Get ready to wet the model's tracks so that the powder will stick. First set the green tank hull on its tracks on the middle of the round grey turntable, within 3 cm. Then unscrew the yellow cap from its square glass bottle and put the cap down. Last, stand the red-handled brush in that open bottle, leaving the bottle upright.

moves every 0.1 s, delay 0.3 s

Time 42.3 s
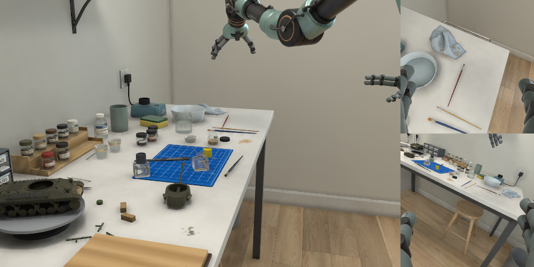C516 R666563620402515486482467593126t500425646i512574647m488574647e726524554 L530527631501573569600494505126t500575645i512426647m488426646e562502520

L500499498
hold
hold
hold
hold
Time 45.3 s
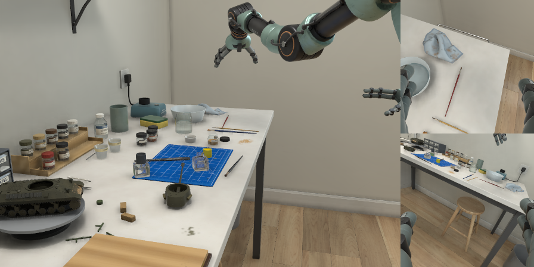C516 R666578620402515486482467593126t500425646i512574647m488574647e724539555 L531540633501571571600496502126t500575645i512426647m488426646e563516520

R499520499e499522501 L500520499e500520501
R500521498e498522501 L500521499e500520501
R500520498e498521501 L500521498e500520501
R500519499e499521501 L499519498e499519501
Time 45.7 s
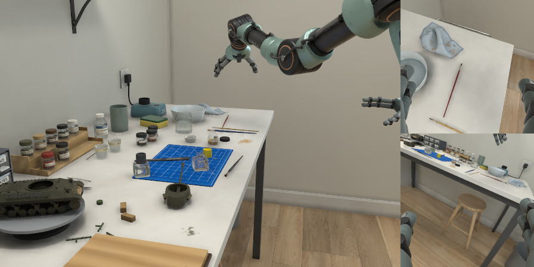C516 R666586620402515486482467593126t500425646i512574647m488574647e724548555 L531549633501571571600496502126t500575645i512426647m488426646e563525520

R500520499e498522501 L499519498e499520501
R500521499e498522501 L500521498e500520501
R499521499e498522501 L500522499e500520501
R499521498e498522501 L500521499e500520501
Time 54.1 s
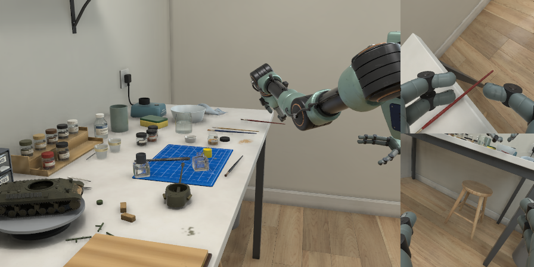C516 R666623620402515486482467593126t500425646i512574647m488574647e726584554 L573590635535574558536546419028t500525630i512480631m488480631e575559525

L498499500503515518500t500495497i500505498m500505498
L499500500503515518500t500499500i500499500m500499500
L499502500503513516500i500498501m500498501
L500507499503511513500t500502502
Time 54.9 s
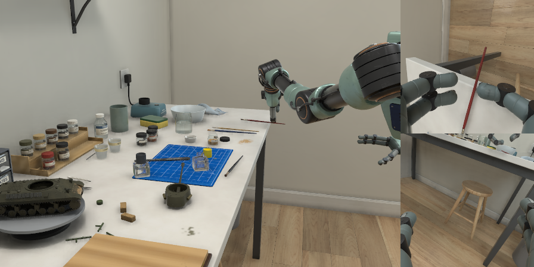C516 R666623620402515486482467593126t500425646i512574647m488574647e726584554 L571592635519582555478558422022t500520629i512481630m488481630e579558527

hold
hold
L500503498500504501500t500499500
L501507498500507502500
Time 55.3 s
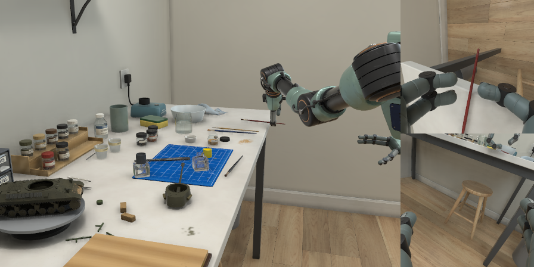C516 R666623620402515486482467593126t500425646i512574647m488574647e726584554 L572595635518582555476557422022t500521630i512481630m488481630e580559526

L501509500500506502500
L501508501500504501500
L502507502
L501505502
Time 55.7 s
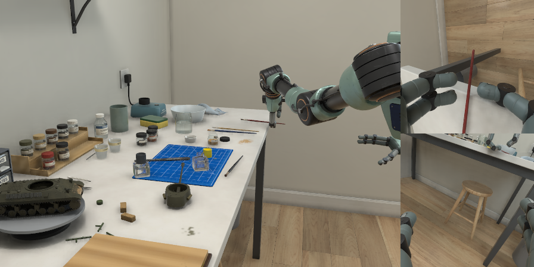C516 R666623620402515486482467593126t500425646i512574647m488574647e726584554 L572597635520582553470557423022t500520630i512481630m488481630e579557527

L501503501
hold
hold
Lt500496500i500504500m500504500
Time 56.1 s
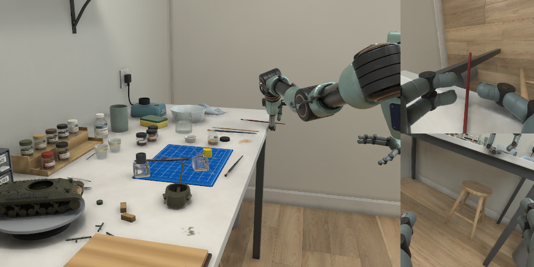C516 R666623620402515486482467593126t500425646i512574647m488574647e726584554 L573600637521583553468556424022t500520630i512481630m488481630e578555528

Lt500495500
Li500505500m500505500
Lt500497500i500505500m500505500
Lt500497500i500505500m500505500
Lt500497500i500505500m500505500
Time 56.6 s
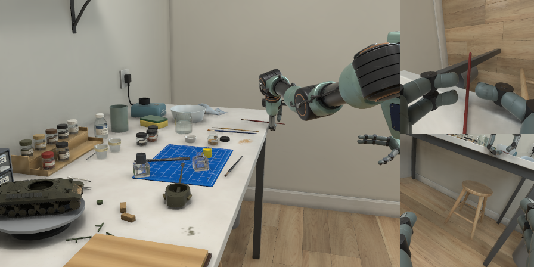C516 R666623620402515486482467593126t500425646i512574647m488574647e726584554 L573600637521582553468557424015t500516630i512484630m488484630e578555528

Lt500497500i500505500m500505500
Lt500496500i500505500m500505500
Lt500496500i500505500m500505500
Lt500496500i500504500m500504500
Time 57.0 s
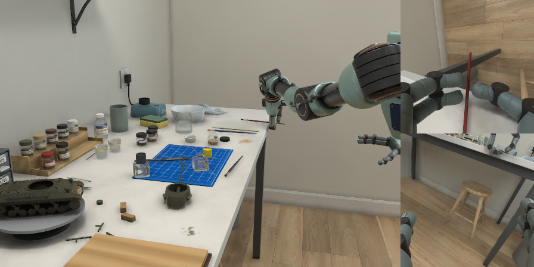C516 R666623620402515486482467593126t500425646i512574647m488574647e726584554 L573600637521582553468557424005t500512630i512490630m488490630e578555528

Lt500500499i500500499m500500499
Lt500498497i500501498m500501498
Lt500497496i500502497m500503497
Lt500496497m500503498
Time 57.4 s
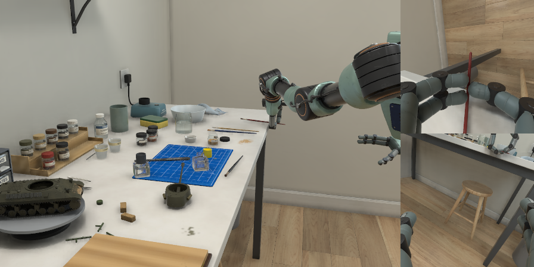C516 R666623620402515486482467593126t500425646i512574647m488574647e726584554 L573600637521582553468557424000t500509630i512494631m488493631e578555528

Li500503499m500503499
hold
hold
R500497499 L500497498
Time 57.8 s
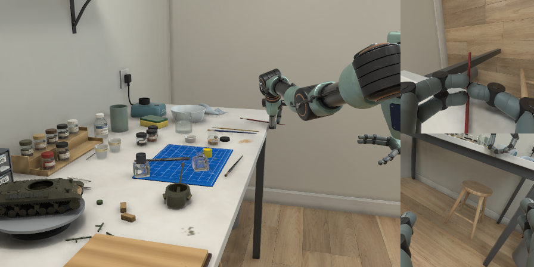C516 R666623620402515486482467593126t500425646i512574647m488574647e726584554 L573600637521582553468557424000t500509628i512494629m488494629e578555528

R500492499e498493502 L500492498t500496498i500504498m500503499e500492500
R500485499e498486502 L500485498e500484500
R500477499e498479501 L500477499e499478501
R499473498e501479500 L500473498e500477501
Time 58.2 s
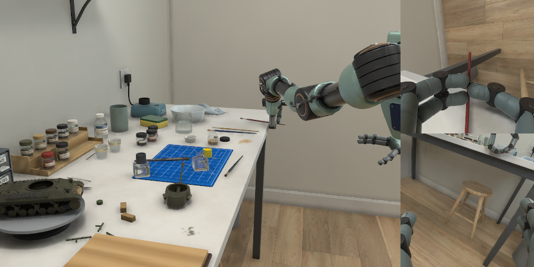C516 R666622620402515486482467593126t500425646i512574647m488574647e726583554 L573599637521583552468556424000t500509629i512494630m488494630e578554528

R499473499e502478500 L500472498e500476501
R500476499e500479501 L500476498e499477501
R500477499e499479501 L500478499e499477501
R500480498e498480501 L500480498e499478501
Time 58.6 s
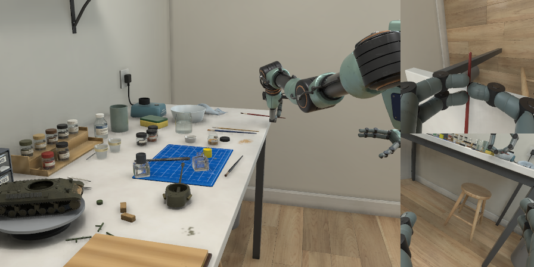C516 R665612620402515486482467593126t500425646i512574647m488574647e727575554 L573589637521582553468557424000t500509629i512494630m488494630e578546528

R500480498e497480501 L500479498e499478500
R500479498e497479502 L500478498e499477500
R499478499e497479502 L500478498e499477501
R499477499e498479502 L500478498e499477501
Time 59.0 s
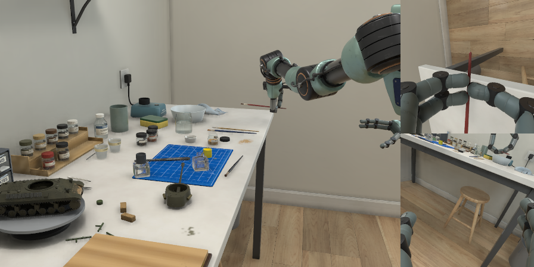C516 R666605620402515486482467593126t500425646i512574647m488574647e727566554 L573582637521582553468557424000t500509629i512494630m488494630e578537528

R500477499e498479501 L500478498e499477501
R500478499e498478502 L500479498e499476501
R500483498e494479503 L500482498e499477500
R499490498e494486503 L500490498e499483500
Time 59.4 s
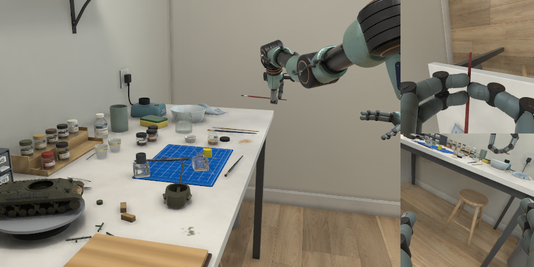C516 R665596620402515486482467593126t500425646i512574647m488574647e727558554 L573573637521582553468557424000t500509629i512494630m488494630e578528528

L499496498
hold
hold
hold
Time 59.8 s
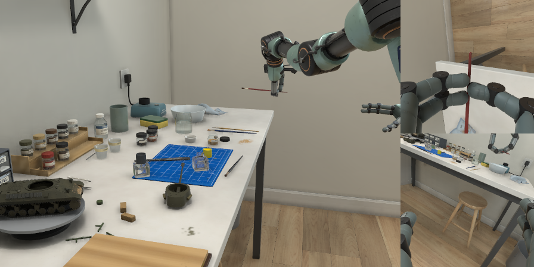C516 R666591620402515486482467593126t500425646i512574647m488574647e725552554 L573568637521582553468557424000t500509629i512494630m488494630e578522528

L498498497500499500500
L490498494499494499500
R500498499 L478498491498488498500t500496498i500505497
L466498486498481497500
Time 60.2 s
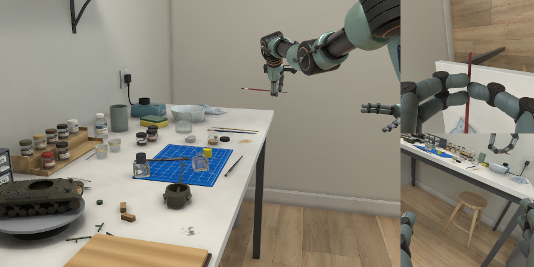C516 R665591620402515486482467593126t500425646i512574647m488574647e725552554 L573568637521582553468557424000t500509629i512494630m488494630e578523528

L457498481497475496500
L453497476497472495500
L449496473497469495500
L448497470498468496500
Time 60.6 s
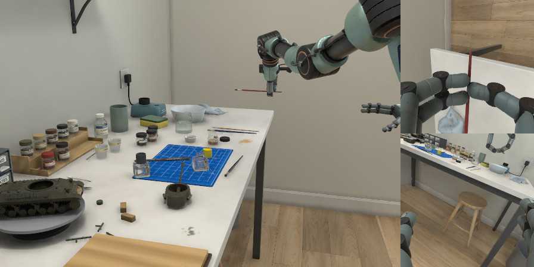C516 R666591620402515486482467593126t500425646i512574647m488574647e725552554 L562567633512583554486555418000t500509629i512494630m488494630e576529525

L450496468499468496500
L451496465500468497500
L453495463500468498500
L455496460501469498500
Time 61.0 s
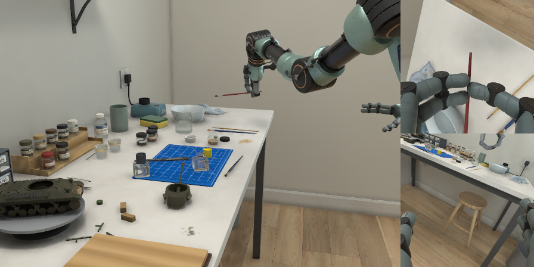C516 R666591620402515486482467593126t500425646i512574647m488574647e725552554 L541567623495585552527552419000t500509629i512494630m488494630e572537519

L457495459503469499500
L458495456504468500500
L461494456505469500500
L463493454507469501500
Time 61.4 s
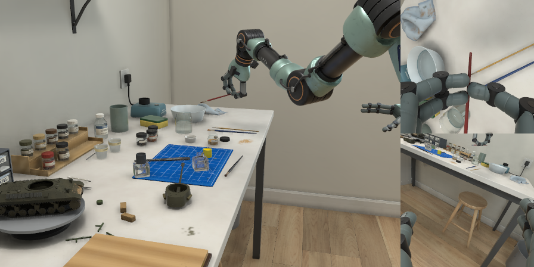C516 R666591620402515486482467593126t500425646i512574647m488574647e725552555 L519565605473585546565551444000t500509629i512494630m488494630e567544512

L464492452508469502500
L467492451509470503500
L469492450510470504500
L472492448512470505500
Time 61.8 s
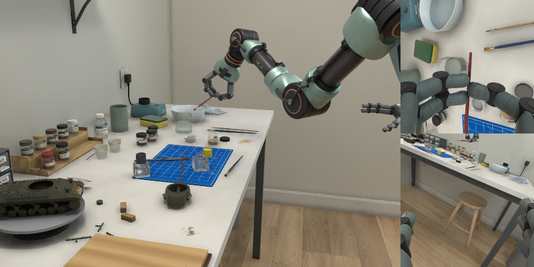C516 R666591620402515486482467593126t500425646i512574647m488574647e725552555 L504563589456581538580555477000t500509629i512494630m488494630e564551503

L474491448513471506500
L478490449514472507500t500497499
L481489450516473508500
L485489451518475509500
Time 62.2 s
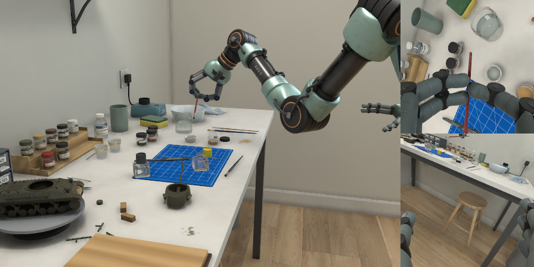C516 R666591620402515486482467593126t500425646i512574647m488574647e725552555 L491559568437573528578559521000t500509629i512494630m488494630e561558491

L488488451519476510500
L491488452520477511500
L495487454521478511500
L498487456522481512500
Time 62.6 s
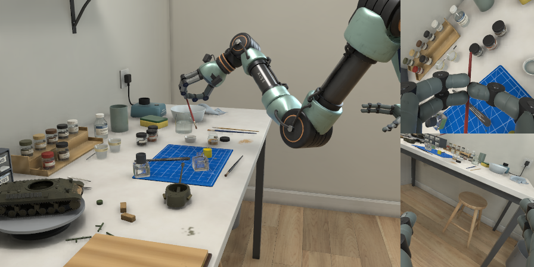C516 R665591620402515486482467593126t500425646i512574647m488574647e725552555 L482554545420557516552555565000t500509629i512494630m488494630e559563476

L501487457524482513500
L505487459525484513500
L508487461525486514500
L511491466524489513500
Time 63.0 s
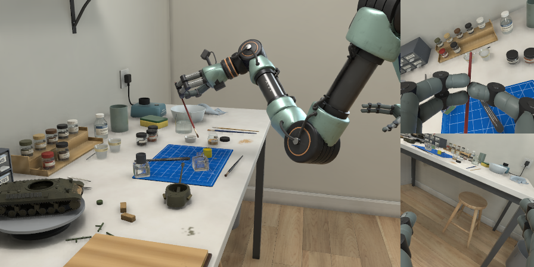C516 R665591620402515486482467593126t500425646i512574647m488574647e725552555 L481549529410542508526540588000t500509629i512494630m488494630e559567459

L511498474520492510500
L509506484513495507500
L507512492
L504510497502499501500
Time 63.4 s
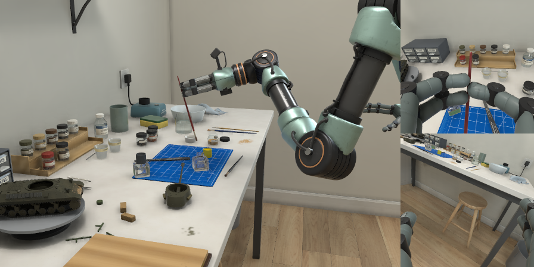C516 R665590620402515486482467593126t500425646i512574647m488574647e725552555 L484544514403523503505509599000t500509629i512494630m488494630e563568444

hold
Li500506496
hold
L500500499
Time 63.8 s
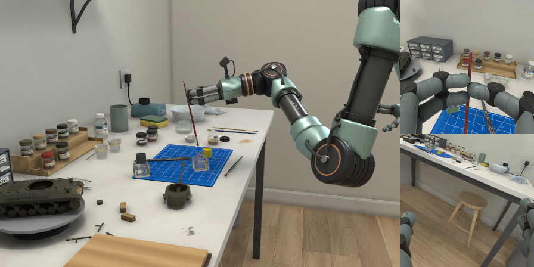C516 R665591620402515486482467593126t500425646i512574647m488574647e725552555 L486548511402519502502500600000t500509629i512494630m488494630e568569441

hold
L500500499
L500500500
hold
hold
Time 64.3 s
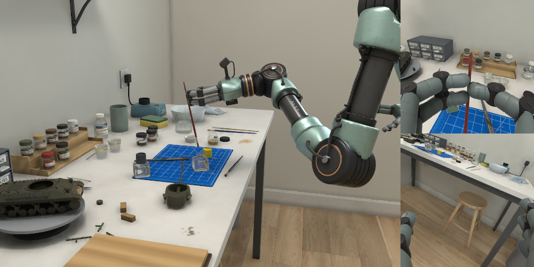C516 R665591620402515486482467593126t500425646i512574647m488574647e725552555 L486548511402519501501500600000t500509629i512494630m488494630e568569442

hold
L500504498500500499500
L501508498501500499500
L502512499
L504514499
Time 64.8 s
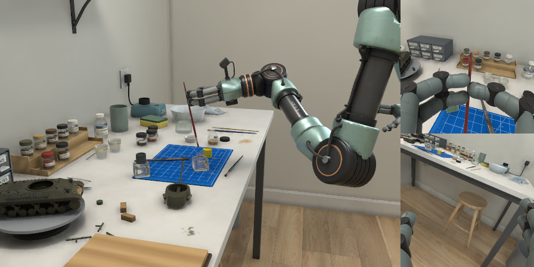C516 R665591620402515486482467593126t500425646i512574647m488574647e725552555 L486548511402519501501500600000t500509629i512494630m488494630e568569442

L504515499
L504514499
L503514499
L503515498
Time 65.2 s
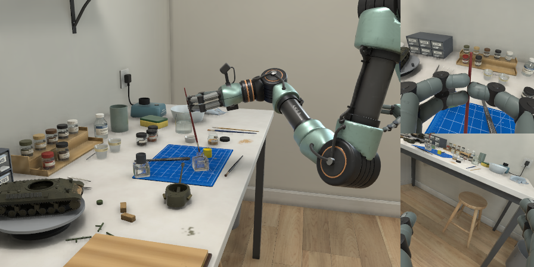C516 R665591620402515486482467593126t500425646i512574647m488574647e725552555 L487554511402520501501500600000t500509629i512494630m488494630e572570441

L503514498
L503512499
L502508499
L501502499
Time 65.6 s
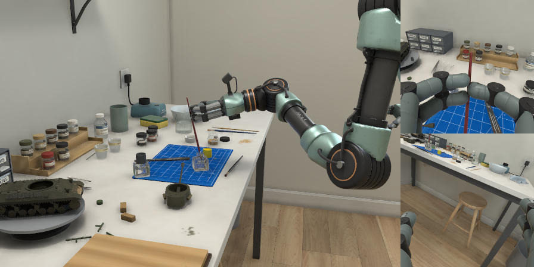C516 R665591620402515486482467593126t500425646i512574647m488574647e725552555 L488560511402519501501500600000t500509629i512494630m488494630e577570440

hold
hold
hold
hold
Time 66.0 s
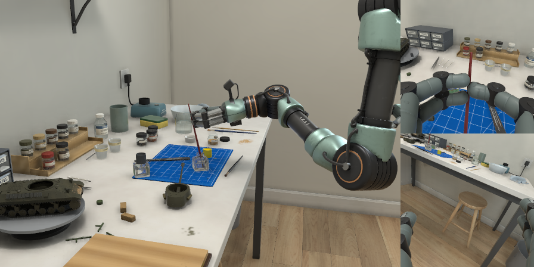C516 R665591620402515486482467593126t500425646i512574647m488574647e725552555 L489563511402520501501500600000t500509629i512495630m488494630e578570440

hold
L499498499
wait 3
Lt500499500i500503498m500501500
Lt500500499i500501500m500501500
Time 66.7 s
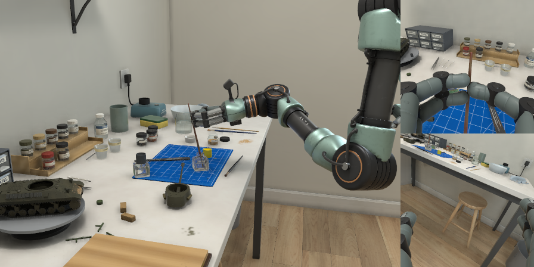C516 R665590620402515486482467593126t500425646i512574647m488574647e725552555 L489562511402520502501500600000t500509629i512495630m488494630e578570440

Lt500502500i500498500m500498500
Lt500503500i500497500m500497500
Lt500504500i500494500m500494500
Lt500512501i500486501m500486500
Lt500513500i500485501m500485500
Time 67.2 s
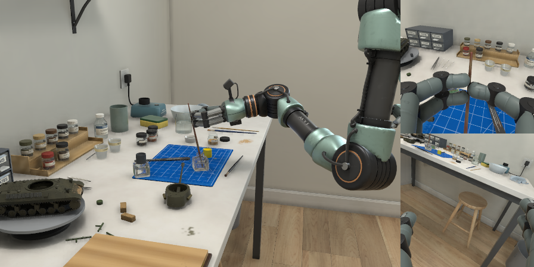C516 R665591620402515486482467593126t500425646i512574647m488574647e725552555 L489562511402520502501500600000t500510629i512494630m488494630e578570440

Li500488501m500488500
hold
Lt500502500
hold
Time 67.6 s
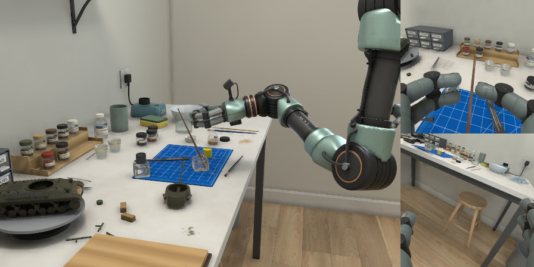C516 R665591620402515486482467593126t500425646i512574647m488574647e725552555 L489562511402520502501500600025t500522630i512481630m488480630e578570440

hold
hold
hold
L504499499
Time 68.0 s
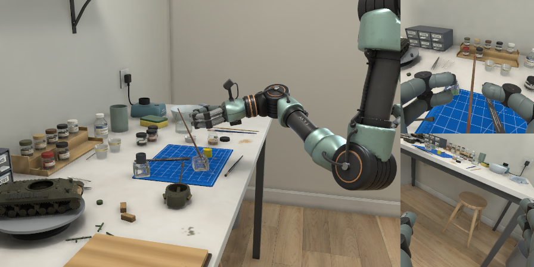C516 R665590620402515486482467593126t500425646i512574647m488574647e725552555 L489562511402520502501500600032t500526630i512477631m488476630e578570440

L512497499
L518491499
L520482499
L519473499
L519467499
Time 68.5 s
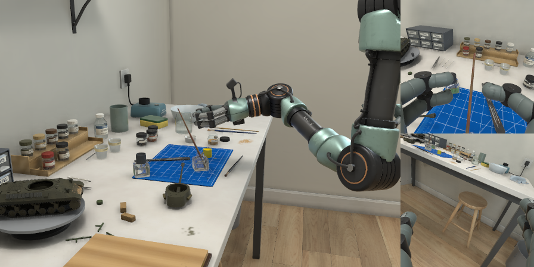C516 R665590620402515486482467593126t500425646i512574647m488574647e725552555 L493561511402520502502500600032t500526630i512477631m488476630e583571441

L516467499
L512474499
L507483499
L503493498
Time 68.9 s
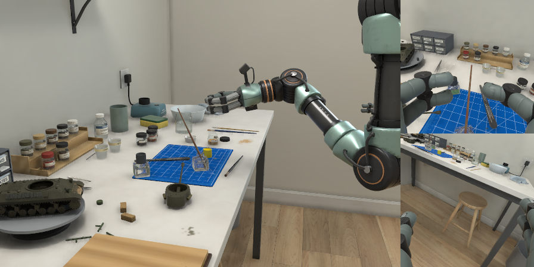C516 R666591620402515486482467593126t500425646i512574647m488574647e725552555 L502548511402520502501500600032t500526630i512477631m488476630e594572448

L500498498
hold
hold
hold
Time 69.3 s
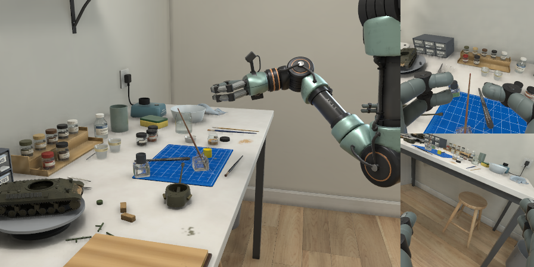C516 R666591620402515486482467593126t500425646i512574647m488574647e725552555 L503545511402520502502500600032t500526630i512477631m488476630e598572452

hold
hold
hold
hold
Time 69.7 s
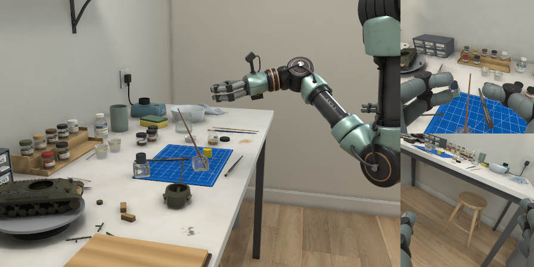C516 R666591620402515486482467593126t500425646i512574647m488574647e725552555 L503545511402520502501500600032t500526630i512477631m488476630e598572452

hold
hold
hold
hold
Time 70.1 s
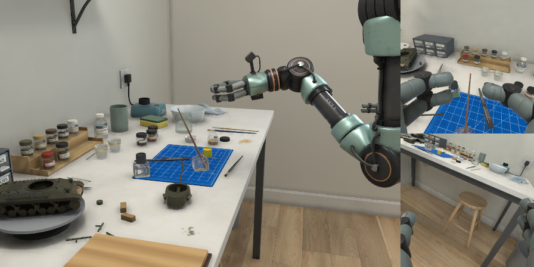C516 R666591620402515486482467593126t500425646i512574647m488574647e725552555 L503545511402520502501500600032t500526630i512477631m488476630e598572452

done
